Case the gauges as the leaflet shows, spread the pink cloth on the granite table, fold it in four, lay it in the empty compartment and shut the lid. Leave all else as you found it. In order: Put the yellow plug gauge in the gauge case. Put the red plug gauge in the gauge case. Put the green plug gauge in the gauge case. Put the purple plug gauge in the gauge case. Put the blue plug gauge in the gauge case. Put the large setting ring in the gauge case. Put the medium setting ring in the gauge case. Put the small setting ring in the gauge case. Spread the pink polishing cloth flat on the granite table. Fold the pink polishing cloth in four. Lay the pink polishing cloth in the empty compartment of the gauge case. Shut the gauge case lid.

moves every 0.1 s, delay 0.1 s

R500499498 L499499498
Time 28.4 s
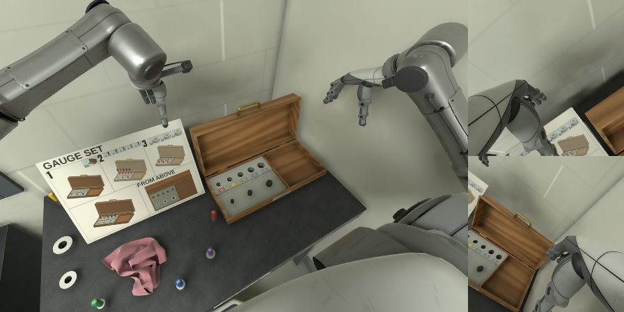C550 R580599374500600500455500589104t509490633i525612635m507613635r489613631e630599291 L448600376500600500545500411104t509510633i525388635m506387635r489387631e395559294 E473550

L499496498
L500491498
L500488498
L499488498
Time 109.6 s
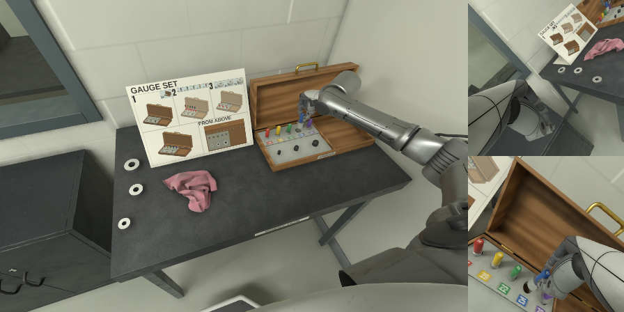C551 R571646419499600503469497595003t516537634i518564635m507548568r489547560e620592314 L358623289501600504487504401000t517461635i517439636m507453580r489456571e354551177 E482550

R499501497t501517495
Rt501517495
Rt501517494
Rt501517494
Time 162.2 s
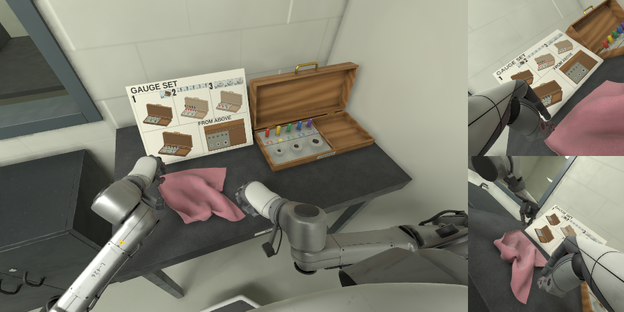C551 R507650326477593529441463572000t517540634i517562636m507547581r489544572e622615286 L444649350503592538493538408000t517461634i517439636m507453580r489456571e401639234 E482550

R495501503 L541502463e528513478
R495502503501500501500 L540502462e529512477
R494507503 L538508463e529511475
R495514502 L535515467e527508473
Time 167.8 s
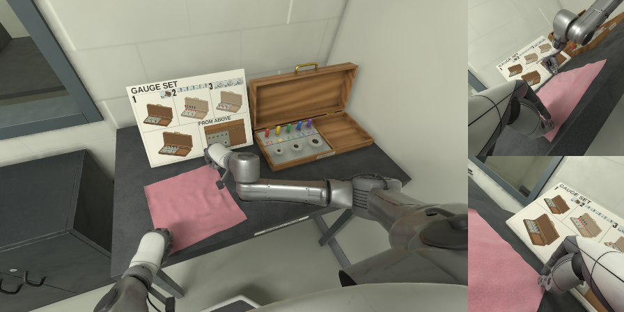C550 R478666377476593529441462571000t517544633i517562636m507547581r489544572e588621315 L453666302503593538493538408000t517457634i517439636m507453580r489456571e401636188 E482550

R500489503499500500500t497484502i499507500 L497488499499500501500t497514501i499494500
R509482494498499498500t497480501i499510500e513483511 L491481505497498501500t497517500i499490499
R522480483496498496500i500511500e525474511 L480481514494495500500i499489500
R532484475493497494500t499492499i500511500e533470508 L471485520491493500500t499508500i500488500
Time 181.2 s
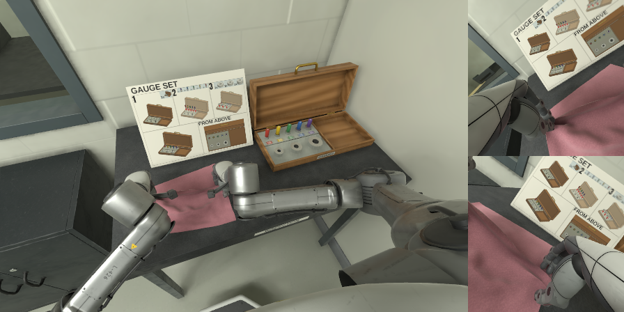C550 R489666351493600500464497593037t513519634i525573635m507571635r489569631e591618317 L437651334496599509540510409000t517459634i524451634m506447636r489449631e404640239 E482550

Ri500495500m500495500r500495500 Lt503471487
Ri500494500m500494500r500495500 Lt503471487
R501507500503500501500i500494500m500494500r500495500 Lt503471487
Ri500494500m500494500r500495500 Lt503471487
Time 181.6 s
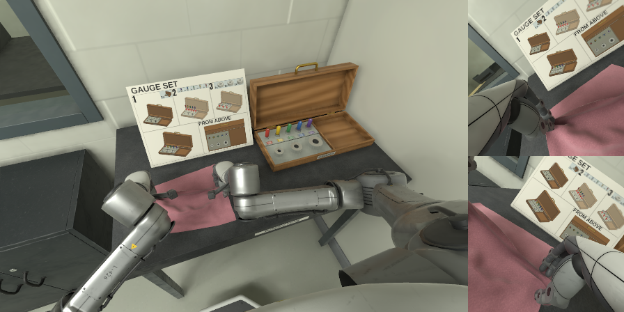C550 R490666351492600502463495593030t513519634i525566636m507564636r489563631e591618316 L437651334496599509540510409000t517459634i524451634m506447636r489449631e405640239 E482550

R501507499i500494500m500494500r500495500 Lt503471487
Ri500494500m500494500r500495500 Lt503471487
Ri500494500m500494500r500495500 Lt503471487
Ri500493500m500494500r500495500 Lt503471487
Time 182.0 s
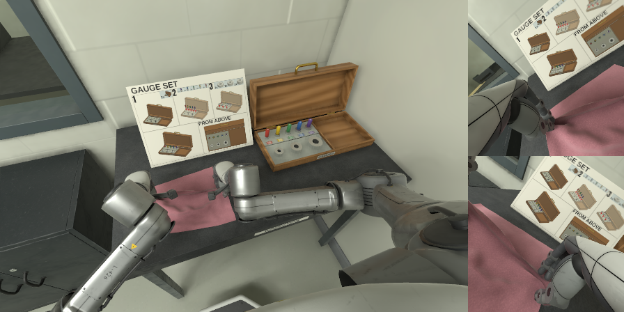C550 R489666351492600503463494593023t513519634i525559636m507557636r489557631e591618316 L437651334496599509540510409000t517459634i524451634m506447636r489449631e404640239 E482550

Ri499493499m500495500r500495500 Lt503471487
Rt502514499i498494498m499497499 Lt503471487
Rt503526495i497490496m499495497 Lt503471487
Rt504536491i496487494m499493495 Lt503471487
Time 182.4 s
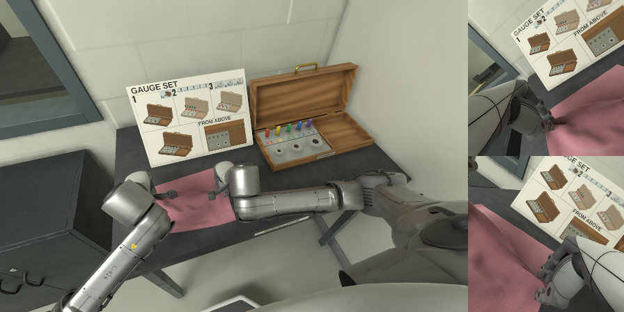C550 R489666351492600503463495593011t514523634i524550634m506551635r489552631e591618316 L437651334496599509540510409000t517459634i524451634m506447636r489449631e404640239 E482550

Rt503528491i497487494m499493496 Lt503471487
Rt502525492 Lt503471487
Rt502525492i494490495m500493497 Lt503471487
Rt502525491i496488494 Lt503471487
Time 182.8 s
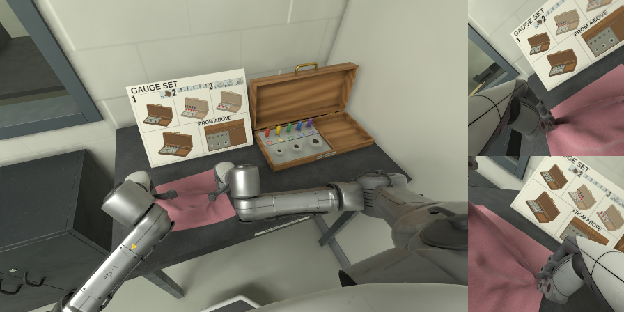C550 R489666351491600503463494593000t516534633i524548634m505549634r489551631e592619315 L437651334496599509540510409000t517459634i524451634m506447636r489449631e405640239 E482550

Rt502525491 Lt503471487
R501504499t502526491i495489495 Lt503471487
R500498501501500500500t503526491 Lt503471487
R500491504502500499500t503526491 Lt503471487
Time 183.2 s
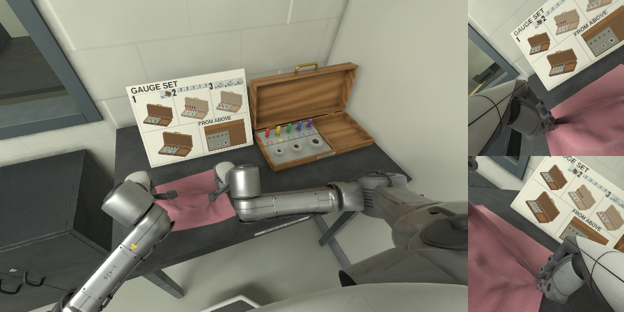C550 R490666351492600504463493593000t516535633i524548634m507550635r489551631e592619315 L437651334496599509540510409000t517459634i524451634m506447636r489449631e405640239 E482550

R499483506503499498500t503526491i496487494 Lt503471487
R498477506503499498500t503526490e496489514 Lt503471487
R498475506502499498500t503526490e496487515 Lt503471487
R498477505502499498500t503526490e496489513 Lt503471487
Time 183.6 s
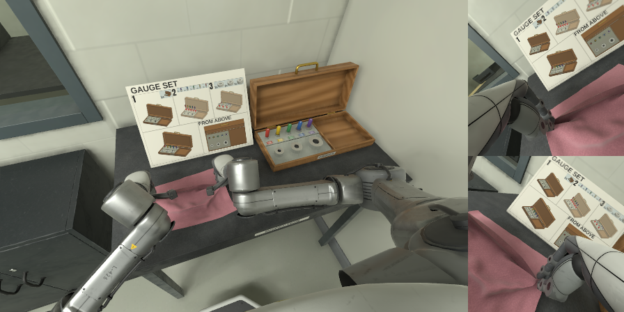C551 R489658354494600507462491592000t516535633i524549634m507551635r489551631e591616318 L437651334496599509540510409000t517459634i524451634m506447636r489449631e405640239 E482550

R498480505502499498500t503526490 Lt503471487
R498484504502499499500t503526490 Lt503471487
R499490502501499499500t503526490 Lt503471487
R500496500t503526490 Lt503471487
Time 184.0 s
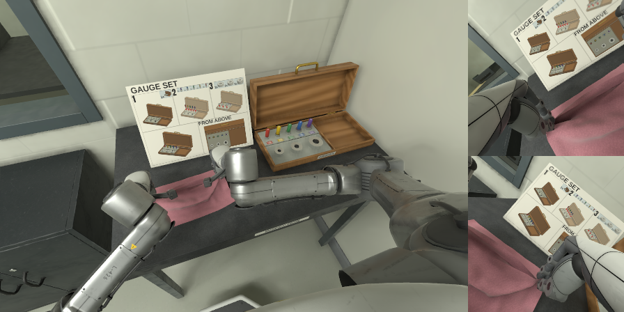C551 R488651356496599510460489591000t516535633i525549634m507551635r489551631e589612323 L437651333496599509540510409000t517459634i524451634m506447636r489449631e405640239 E482550

Rt503526490 Lt503471487
Rt503526490 Lt503471487
R500498500t503526490 L500498501t503471487
R498493505502501501500t503526490 L498493507502501500500t503471487
R496486512504502502500t503526490 L495486515504502501500t503471487
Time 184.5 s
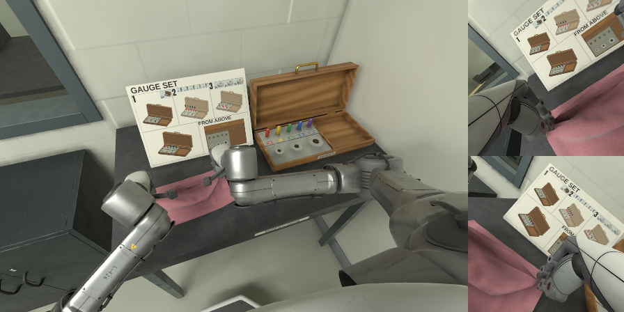C551 R488650356496599510460490591000t516535633i525549634m507551635r489551631e589611323 L437650334496599509540510409000t517459634i524451634m506447636r489449631e405640239 E482550

R494477520506503503500t503526490 L492477525506503503500t503471487
R493470527508504503500t503526490e492489512 L490470534508504503500t503471487
R493467530509504503500t503526490e490487514 L489467537510504503500t503471487
R493468529510504503500t503526490e490490512 L489468536510504503500t503471487
